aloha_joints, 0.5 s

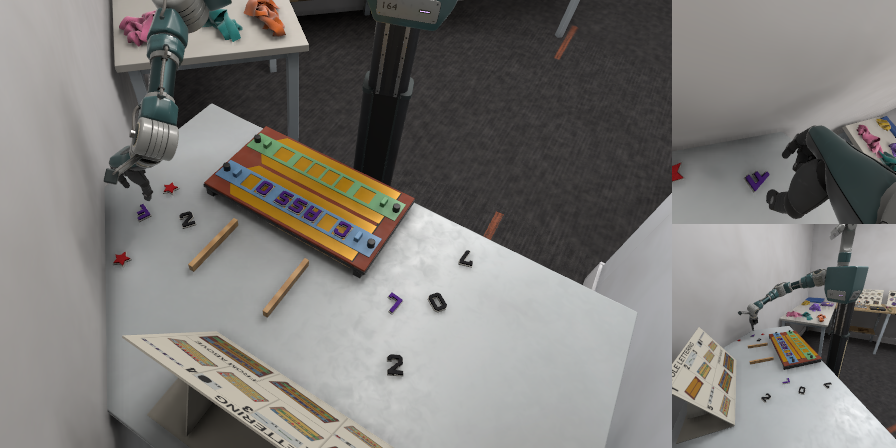R joints 56 59 -75 73 47 -93 128, 501 -502 45, 1 0 -100, -34 -94 0, 32, tips 15 14 124, 15 79 125, 7 44 74, -10 40 66, -21 40 59. Torso joints 856. Base. Camera 1121 36 886, -60 -8 -79, -21 98 6
[0.982, 1.034, -1.317, 1.280, 0.827, -1.621, 2.236, 0.33, 0.015, 0.014, 0.124, 0.015, 0.079, 0.125, 0.007, 0.044, 0.074, -0.010, 0.040, 0.066, -0.021, 0.040, 0.059, 0.856, 0.000, 0.000, 0.000]

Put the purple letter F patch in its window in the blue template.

[0.982, 0.885, -1.311, 0.988, 0.923, -1.673, 2.418, 0.33, 0.015, 0.014, 0.124, 0.015, 0.079, 0.125, 0.007, 0.044, 0.073, -0.010, 0.040, 0.066, -0.021, 0.040, 0.059, 0.856, 0.000, 0.000, 0.000]
